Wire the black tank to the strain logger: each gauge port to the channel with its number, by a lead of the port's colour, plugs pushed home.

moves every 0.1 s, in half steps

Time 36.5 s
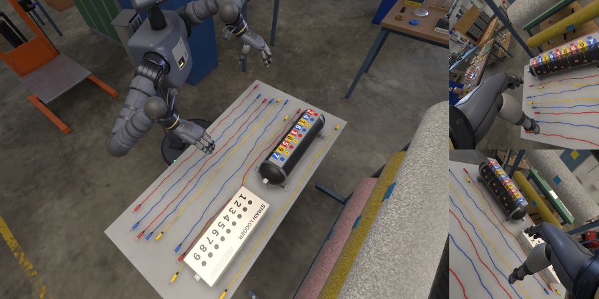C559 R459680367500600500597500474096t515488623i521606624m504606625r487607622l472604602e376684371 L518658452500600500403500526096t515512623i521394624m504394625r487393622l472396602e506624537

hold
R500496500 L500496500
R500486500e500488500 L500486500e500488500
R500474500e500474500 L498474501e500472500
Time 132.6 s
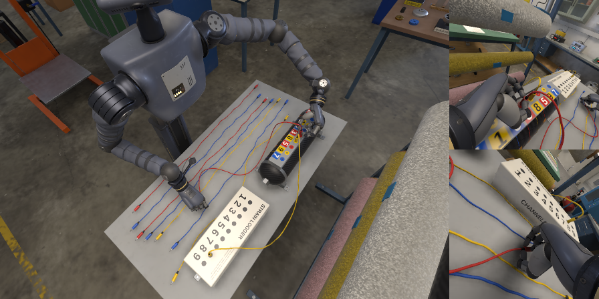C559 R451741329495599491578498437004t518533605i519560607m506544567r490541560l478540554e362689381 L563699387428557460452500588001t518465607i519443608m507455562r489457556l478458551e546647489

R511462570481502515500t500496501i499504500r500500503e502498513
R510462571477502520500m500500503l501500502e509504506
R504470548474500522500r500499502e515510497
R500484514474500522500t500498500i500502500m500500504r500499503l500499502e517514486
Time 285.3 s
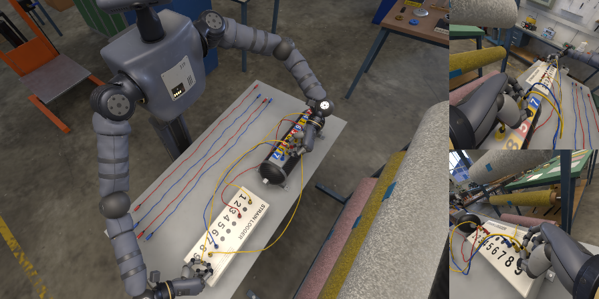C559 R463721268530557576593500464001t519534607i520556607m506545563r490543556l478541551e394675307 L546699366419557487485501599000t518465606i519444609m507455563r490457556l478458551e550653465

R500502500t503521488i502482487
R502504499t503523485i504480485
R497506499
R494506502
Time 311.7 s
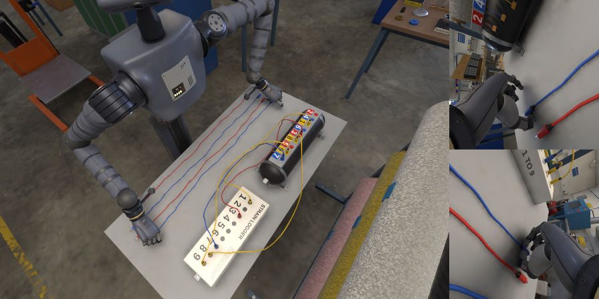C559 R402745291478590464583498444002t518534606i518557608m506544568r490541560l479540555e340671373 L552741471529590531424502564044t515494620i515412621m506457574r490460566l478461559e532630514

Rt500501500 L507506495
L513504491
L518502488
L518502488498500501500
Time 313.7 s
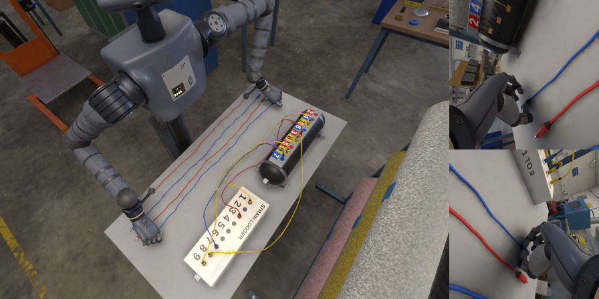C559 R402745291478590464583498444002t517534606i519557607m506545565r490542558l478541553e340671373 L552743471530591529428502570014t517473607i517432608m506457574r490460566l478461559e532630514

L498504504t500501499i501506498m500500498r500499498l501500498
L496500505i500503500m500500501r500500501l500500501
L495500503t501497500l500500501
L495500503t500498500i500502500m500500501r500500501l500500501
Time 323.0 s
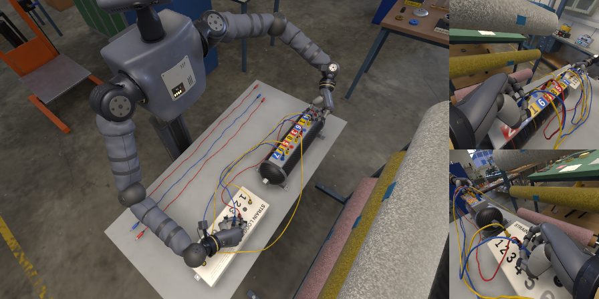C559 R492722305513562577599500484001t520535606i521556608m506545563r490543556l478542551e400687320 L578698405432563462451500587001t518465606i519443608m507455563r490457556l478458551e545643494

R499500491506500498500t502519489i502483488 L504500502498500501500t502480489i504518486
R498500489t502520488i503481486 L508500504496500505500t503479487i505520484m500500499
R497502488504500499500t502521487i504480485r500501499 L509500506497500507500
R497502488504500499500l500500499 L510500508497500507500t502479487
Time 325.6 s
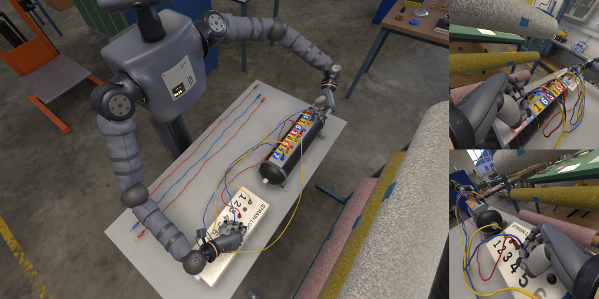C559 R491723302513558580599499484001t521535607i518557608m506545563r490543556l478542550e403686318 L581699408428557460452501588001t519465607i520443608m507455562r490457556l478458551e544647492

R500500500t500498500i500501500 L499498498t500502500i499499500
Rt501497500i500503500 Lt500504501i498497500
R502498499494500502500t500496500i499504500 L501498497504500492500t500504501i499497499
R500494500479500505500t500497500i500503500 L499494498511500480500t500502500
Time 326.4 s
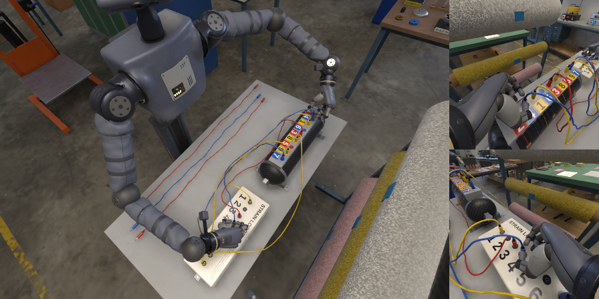C559 R491721302509581558599500484007t520531606i518562608m506544568r490542560l478540553e396685318 L581698408448581471452500588006t518468607i518438608m507456567r490460559l478460554e543639498

R499490503465500505500m500500506r500498505l501499506 L499492498517500469500m500500506l500501503
R499492503465500505500m500499505r500499504 L499492498517500469500t499500500m500500505l500500502
R499490503465500505500m500500502r500499505l501500504 L497492499517500469500m500500502r500500502
R499490503464500508500m500500502r500500502l500500502 L497490499517500469500m500500502r500500502l501500502
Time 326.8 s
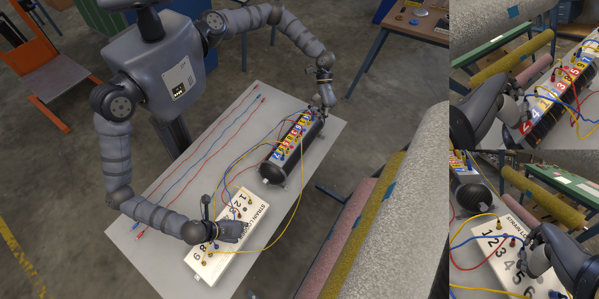C559 R491719301506594534599500484006t518532606i518562608m506544573r490540565l479539558e391684317 L581696408469594483452500588007t517468607i518438608m507456572r490460563l478460557e542634501

R499494503472500505500r500500502 L499492498512500475500r500500502
L500496500507500488500r500500502l500500502
R500500500 Lr500500502
L500502500500500500500
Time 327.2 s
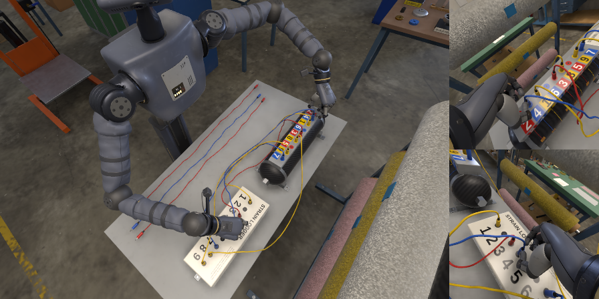C559 R491719301504597526599500484005t518532606i518562608m507544574r490540566l478539559e390683316 L582696408477597487452500588006t517468607i518438608m507456574r490460566l478460559e542632502

Ll501501501
hold
hold
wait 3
R502500503t499505500i500495500 L496500501t500495500i501505500
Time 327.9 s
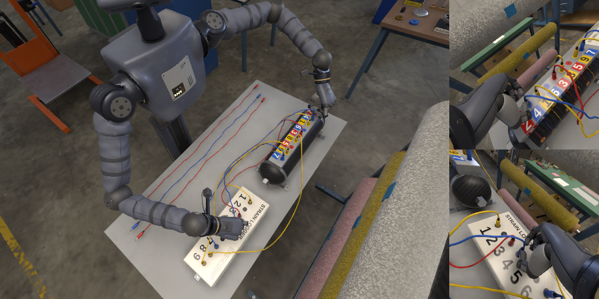C559 R491719301504596526599500484005t518532606i518562608m507544574r490540566l478539559e390683316 L582696408477597487452500588006t517468607i518438608m507456574r490460566l479461560e542632502

L493500500
Rt500504500i501495500 Li500505500
Ri501495500 Li500505500
Ri501495500 Li500505500
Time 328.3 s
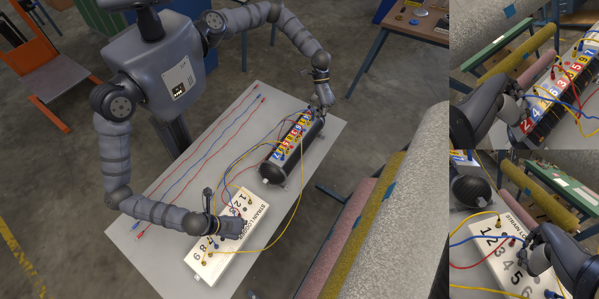C559 R491719301504597526599500484000t517537606i519556608m507544574r490540566l478539559e390683316 L581696408477597487452500588000t517464607i518443608m507456574r490460566l479461560e542632503

Rt500497500i500495500 L503498501t500499500i501505500
R499500498t501504497i501494496m500500499r500500499 Lt501499498i501503498
R496502498t501512493i502489492m500500497r500500497l501500498 L504502499t501491495i502510494m500500498r500500498l500499498
R496506498t502518490i503485489 L503506501t502484490i503516489m500500497r500500497l500500497
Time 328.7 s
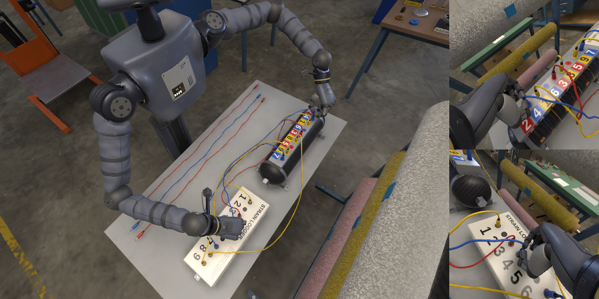C559 R491719301504596526599500484000t518536606i520553608m507544572r490540564l479539558e390683316 L582696408477597487452501588000t518464606i519446608m507456573r490460565l479461559e542632502

R497510499m500500497r500500497l501500497 L501510502t502482490i504517489m500500497l501500497
R498516501m500500497r500500497 L498514501m500500497r500500497l501500497
R499520503m500500497r500500497l500500498 L496520501m500500497r500500497
R502522503m500500497r500500497l500500498 L497524499m500500497l500500498
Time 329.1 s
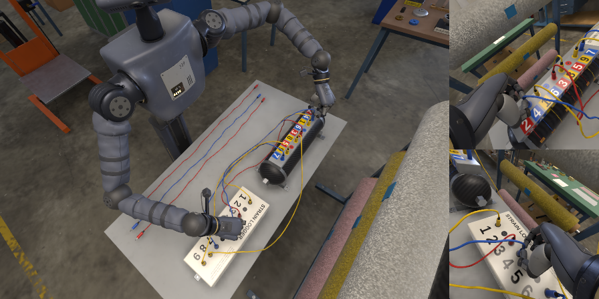C559 R490720301506597526599499484000t518536606i519553608m507544569r490540561l479540555e390683317 L581696408478597486451502587000t518464606i519446608m507456569r490460561l479461555e542633502

R503526501 L502528499m500500497r500500497l500500498
R501528502i503484489m500500497r500501497l500501498 L500532500
R498528504 L497536502m500500497r500499497l500499498
R498532504m500500497r500501497l500501498 L498532504
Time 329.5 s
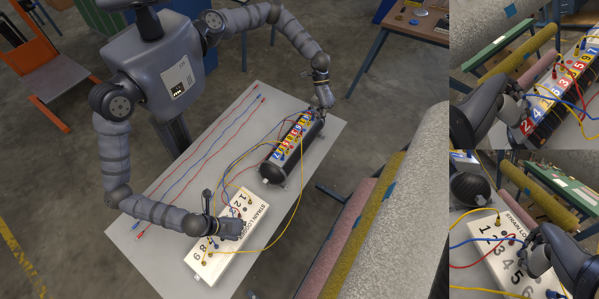C559 R491721301506597525599498484000t517536605i519553607m507544565r490541558l479541553e390684317 L582698408478597485451502587000t518464606i519446608m507456565r490460558l479460553e542633502

R497532502501500504500 L496530505m500500497r500499498l500499498
R499530503 L498532504
Rm500501498r499501499l500501499 L501532504
R499528503 Lm500499499r499499499l500499499
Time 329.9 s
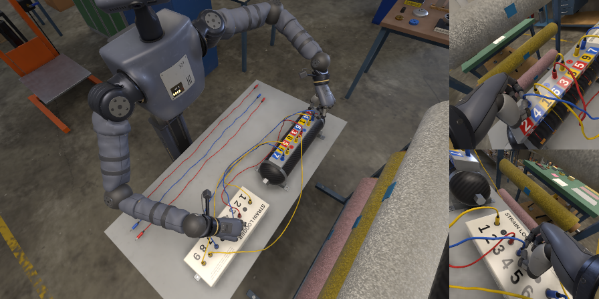C559 R491722300506597525599498484000t517536605i519554607m507544563r490542556l478541551e391684317 L582698408479597486451502587000t518464606i519446608m507456563r490459557l478459551e542634502

L499530503
R499528503
Lt502483490r500498499
R499526503t502513494i502488493r500501500 L497524502t502483491i504516490r500499500
R501516502t501505498i501495498 L498516501t500491500i501508499m500501503r500500501l500501501
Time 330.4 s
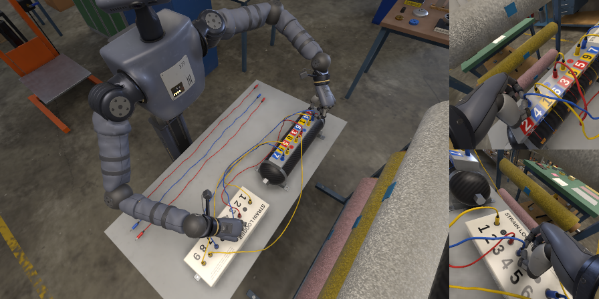C559 R491722300506597525599499484000t517536605i520554607m507545562r490542556l478542551e391684317 L582698408478597486451502587000t518464606i519446608m507455563r490457556l478458551e542634502

R500504500t500499500i500501500r500499500 L501506502t498510510i497486510m499501506r500501503l501502506
R501502502t499498500i499502500r500499500 L501504502t498526514i497472512m499501510r500502508l501502505
R502500499t500496501i499504500 L499506503t498531512i497468510r500501505
R502496499t500495502i499505501 L501498502t497523505i498477504m500500506l500500502
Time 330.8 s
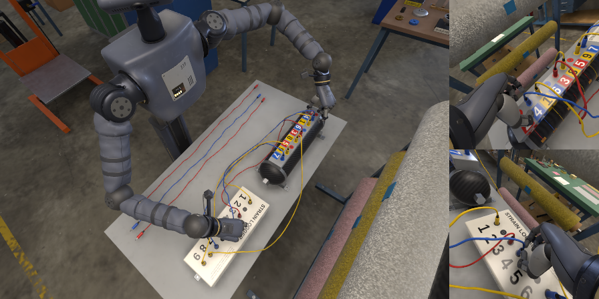C559 R491722300504597526599500484001t517534605i519555607m507545562r490542556l478542551e391684317 L583699409477596487452500588030t516484619i516422620m506457572r490459562l479461556e542634502

R499494496t499487501i498514501m500499505r500500503l501498502 L504492502t498510501i499490501r500500502l500500502
R497488492t498482504i497521501m500499506r500499504l501497503 L507486503t499503500
R494480487t498483511i497526513m500501507r500499508l501498506 L509480506r500500502l500500502
R487466485t498486513i498517512m500500506r500499506 L509468516r500500502
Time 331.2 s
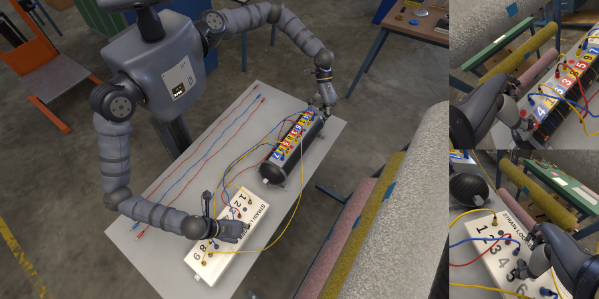C559 R490718298504597526599500484034t515514614i515582616m507545569r490540562l479539556e390683315 L584695410477597487452500588045t514494620i515412621m506456574r490459565l478461558e542633502

R473456485t499490509m500500505l500500503 L503460525
R447458486494504502500t497495504i500503503m500499504r500500502l500500502 L488468542502498496500l501500501
R422468488489508505500t500498501l500500502e426476502 L475480559507494493500
R404480491485512506500r500500501 L465496570509490489500
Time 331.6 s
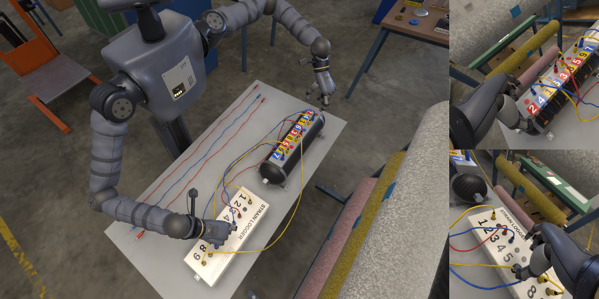C559 R477710295503598520598501480043t514507620i515587621m507544574r490540565l478539559e380678314 L581689420482598490449499586045t514494620i515412621m506456574r490459566l479461559e537627510

R397492491483514507500t502499500r500500501 L460510573511490488500
R396500493481514508500 L457524575511490488500
R398504492482514510500e406458535 L458532573513488487500
R398510492482514510500e415464549 L458538573513488487500
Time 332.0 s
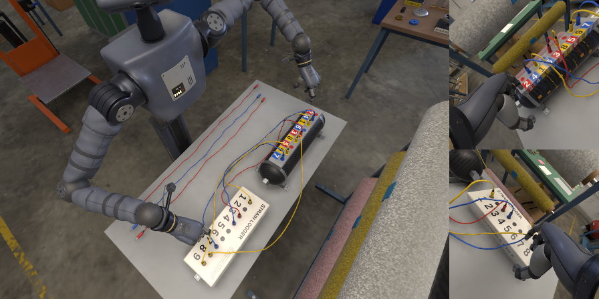C559 R454710292499600506595503469044t515506620i515587621m507544574r490540566l478539559e358669320 L573694437493600497441498581045t514494620i515412621m506456574r490459566l479461559e526616520

R396514493482514510500e421472561 L458542573513488487500e456462528
R397518495481514508500 L455544572514488485500e460474523
R398522497480514509500 L454546570513488484500
R398524497481514511500 L455550569513488484500
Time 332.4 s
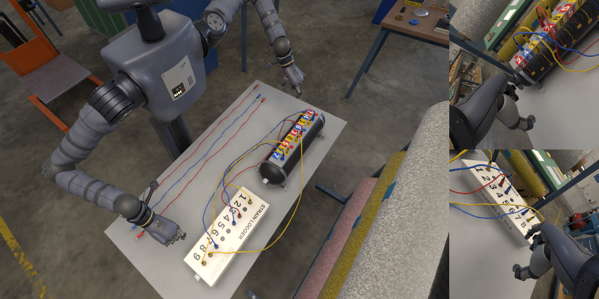C559 R431714291493599491591503458044t515506620i515587621m507544574r490540566l478539559e342664336 L563705453504600507434497575045t514494620i515412621m506456574r490459566l479461559e516609526

R400526496481516511500 L456554567514486485500
R403530496480516509500 L455556565515486483500
R404534498478516510500 L450560565516486482500
R405540499476518511500 L448566562518484480500
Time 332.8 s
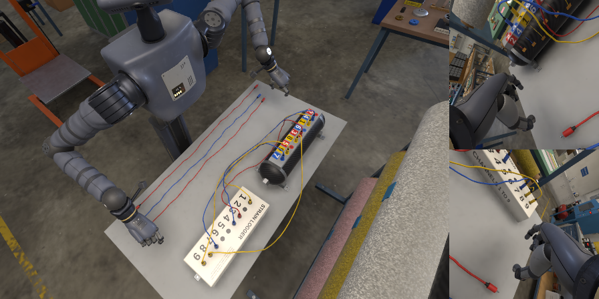C559 R409720289484596477585501447044t515506620i515587621m507544574r490540566l478539559e334662358 L552717468515597519425498567045t514494620i515412621m506456574r490459566l479461559e510612530

R412546499476518511500 L447568558518484480500e530528487
R430552500480516509500 L454566543516486482500e568532465
R450556501486512507500 L464564529513488484500i500501500e587542450
R472552502491506504500 L479552515509492489500e575544451
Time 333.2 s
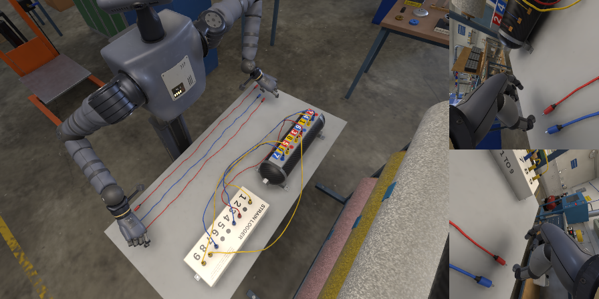C559 R394731289475591467579499438044t515506620i515587621m507544574r490540566l478539559e336666376 L544731477525592531419502559045t514494620i515413621m506456574r490459566l479461559e521620523

R487544502 L487542506
R496528501 L494524502503498498500
hold
L498500501
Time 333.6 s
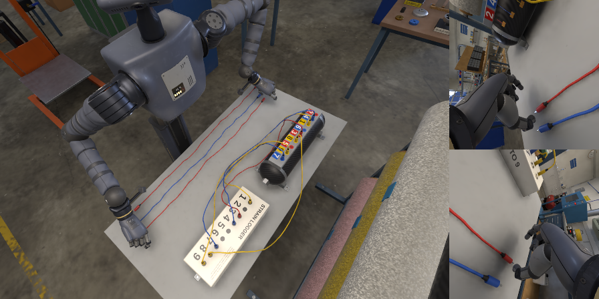C559 R393736289475591466578498438044t515506620i515587621m507544574r490540566l478539559e338668379 L543735478526591533418503558044t514494620i515413621m506456574r490459566l479461559e528625518

L500500500
R501500502
R503506505501502502500 L497506495
R504514509 L492514488499500503500
R508518512 L489518488
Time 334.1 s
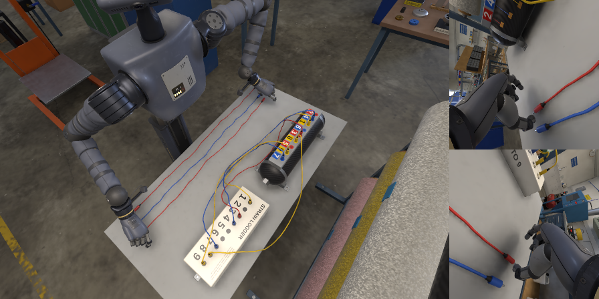C559 R394737290474591466578499437044t515506620i515587621m507544574r490540566l478539559e340669380 L542737477526591533418502558044t514494620i515413621m506456574r490459566l479461559e530627517

R508516512 L489518488e512526482
R505516507 L492518491e511520488
R499516503 L498516497e506516491
R500514500 L502514499e502512496
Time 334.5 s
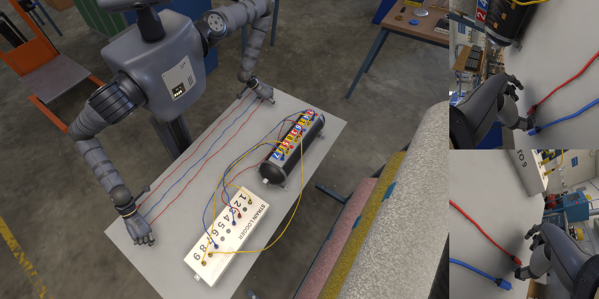C559 R395741292474591466578499437044t515506620i515587621m507544574r490540566l478539559e342671382 L540740475525591533418502558044t514494620i515413621m506456574r490459566l479461559e532631514

R502512499 L500512500
R504506495t499500500 L505506497
R508506490 L512502492t501499500
R514504485 L517502489t502499500
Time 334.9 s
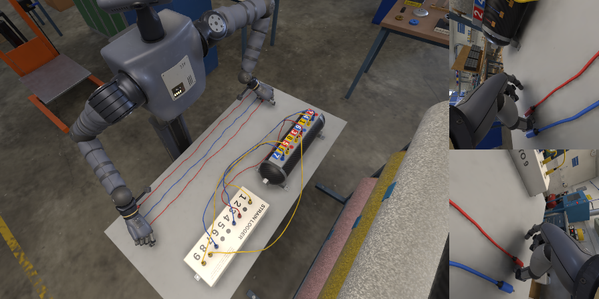C559 R396742291474591466578499437045t513506620i515587621m507544574r490540566l478539559e343673381 L541742474525591533418501558045t513495620i515413621m506456574r490459566l479461559e533632513

R515504487t501501500 L517502486
R510504490 L513502491
Rt502502500 Lt503498500
hold
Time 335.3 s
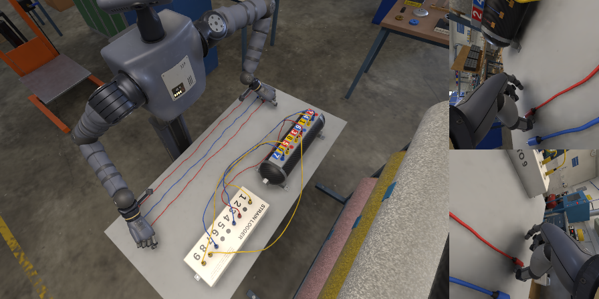C559 R398742289474591466578499437045t512506620i515587621m507544574r490540566l478539559e344675379 L543742473525591534418501558045t513495620i515413621m506456574r490459566l479461559e533632513

R500504500i500501499
R500504500t503502498i500497495 L502502499t502497498i500503496
R495504506500494500500t503509490i501489486 L493502505500488500500t502491490i501511487
R489502512500488500500t504512487i502488488 L485502513500476500500t502488487i501511488
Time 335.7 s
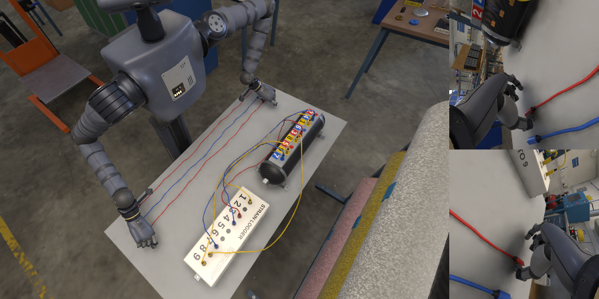C559 R398742290474591466579499439038t514510617i515582615m507544574r490540566l478539559e343674379 L543742473523591535416501555038t515490617i515418616m506456574r490459566l479461559e533633513

R488502511499490498500t502510489i501490492 L485500513501480497500t501490489i501510492
R491502504t501508494i501491498 L490500510t501492495i501508498
R494504502t501509499i500495500 L495504506t501492498
R496506501t501509500i500495500 L499506506t501491499i501505499
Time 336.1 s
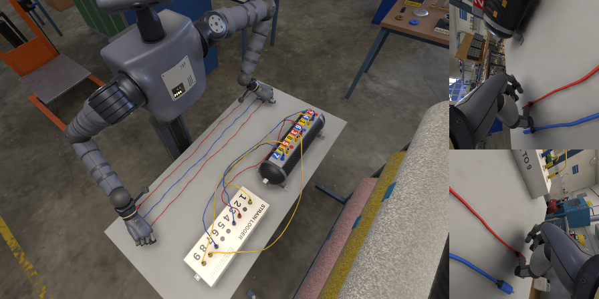C559 R396743291477590464582498442019t516522606i517570608m507544574r490540566l478539559e340670378 L540742476521591537412501547020t516478607i517430608m506456574r490459566l479461559e534634512

R494506502t501504500i500499500 L499506506t500498500i500501500
R494506502t500499499i501495498m500500499r500500499l500500499 L496506505t500501499i501505498m500500498r500500499l500500499
R494504502t500497500i500497500m499500500r500499500l501500500 L495504503t501500500i500503500m500500499r500501500l500501500
R495502503t500501500r500500501 L495502503t501498500m500500501l500500501
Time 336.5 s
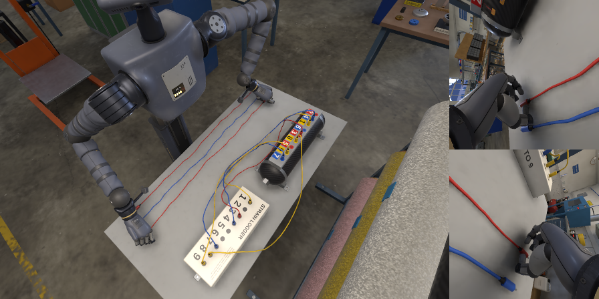C559 R395744292477591465582499442014t517526606i517566607m507544574r490540566l478539559e339670379 L540744477521591537412501547015t517475606i517434607m506456573r490459566l479461559e534635511

R495500503t501503500m500500501r500500501 L495500503t501496500m500500501r500500501l500500501
R497500502t501505498i501495498m500500499r500501499 L495500503t500496499i501505499m500500499r500500499l500500499
R497500502t500502500i500499500m500500501r500500499 L497500502t500499500i500501500m500499500r500499500l501500500
R495500503t500502499i501497499m500500499 L496500501t500498499i501503499m500500499r500500499l500500499
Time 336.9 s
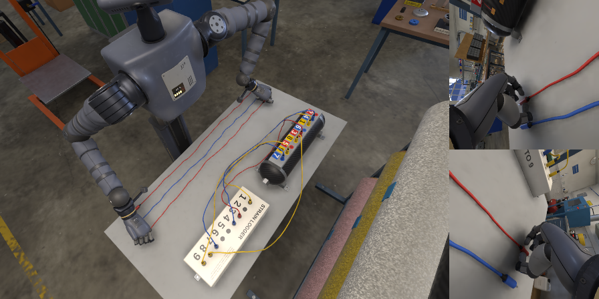C559 R394744292477591464582498442010t518529605i518563607m506543573r490540566l479539559e339669379 L539744477521591537412501547009t518471606i518437607m506457573r490460566l478461559e534635511

R495502503t500500501i500502501m500500501 L496502501t500500501i500498501m500500501r500500501l500500501
R497506502 L497506502
R497506502t500499501i499502501 L497506502
R497506502 L495506503t500501500
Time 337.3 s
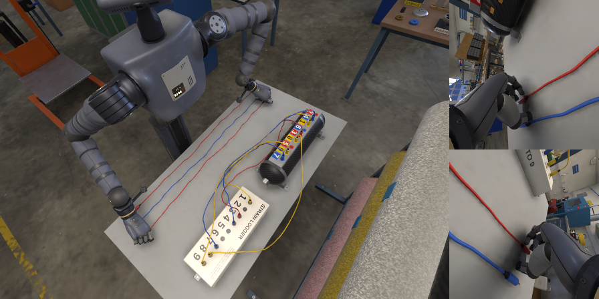C559 R393745293477591464582498442010t518529606i518564608m506543574r490540566l479539559e339669380 L538745478521591537412501547010t518471607i518435608m506456574r490460566l478461560e534636511

hold
hold
Li499500500
hold
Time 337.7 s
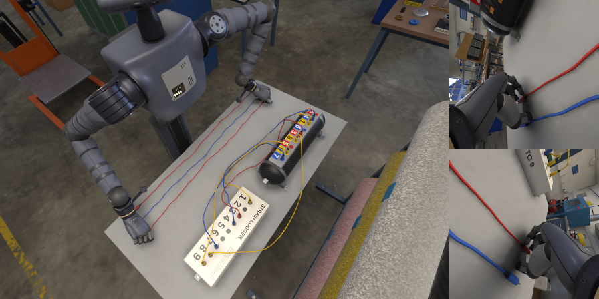C559 R393745293477590464582498442010t517529606i518565607m506543574r490540566l479539559e339668380 L537745478521591536412502547010t518471606i518435608m506456574r490460566l478461560e534636511

Rt500503501i500497501 Lt500497500i500503500
R500502500t500504500i500495500 L497502499500510500500t500495500i501505500
R502500496t500504500 L497500499500522500500
Rt500503500i500495500 L498500501501518502500i500505500
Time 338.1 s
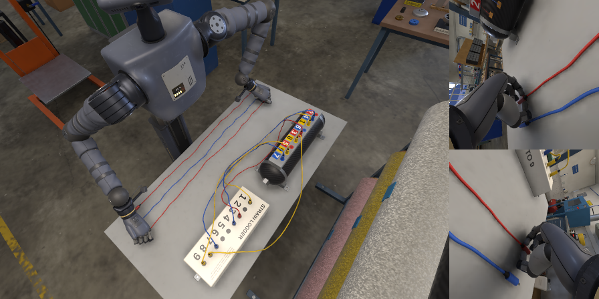C559 R393745293477591464582498442005t517532606i518562608m506543574r490540566l479539559e339669380 L537745478523591535414502552005t517468606i518438607m506456574r490460566l478461560e533636512

R502500499i500495500 Li500504500
Rt500502500 Lt500499500i500504500
Rt500501500i500499500 Lt500502500i500500501
Rt500500499i500499499m500500499 Lt500500499i500501499m500500499r500500499l501500499
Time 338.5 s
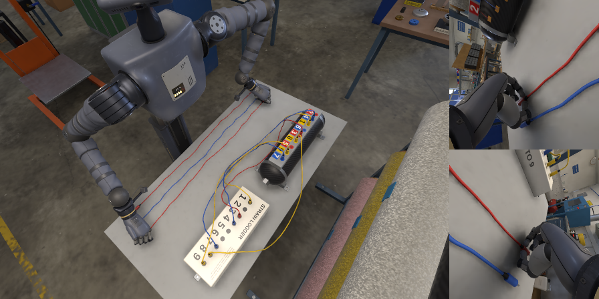C559 R393745293477591464582498442001t517534607i518558608m506543574r490540566l479539559e339669380 L537745478525591534417501556002t517467606i518442608m506457574r490460566l478461560e533635512

Rt501502498i501497498m500500497r500500497l500500498 L498502501t500498498i500502498m500500497r500500497l501500497
hold
Rt501503499i501496499m500500497r500500497l500500497 Lt501497499i501503499m500500497r500500497l501500497
Rt500502500i500497500m500500497r500500497 L502500499t500499500i500502500m500500497r500500497l501500497
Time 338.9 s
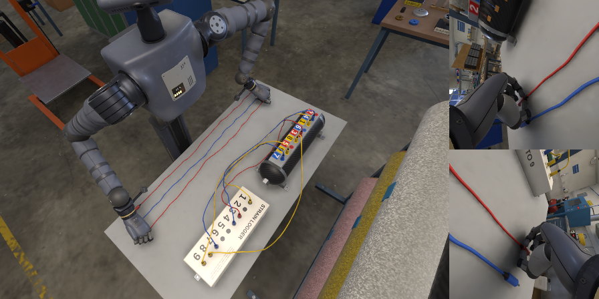C559 R393745293477591465582499442001t518534606i519557607m506543571r490540563l479539557e339669380 L537745478524591534417501556001t518466605i518442607m506456571r490460564l479461557e533635512

Rt500501500i500498500m500500497l500500498 Lm500500497r500500497
Rr500501498l500501498 Lm500500497r500499498l500499499
Rt500502499 Lm500500499
hold
